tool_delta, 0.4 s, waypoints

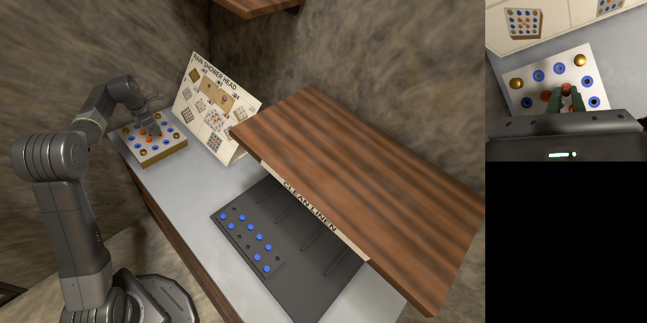R -277 721 685, 27 96 13, 45 -1 -89, 18. Base. Camera 803, 8 79 60, 100 -10 0

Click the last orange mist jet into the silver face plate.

R500502503500500500482 B500500500
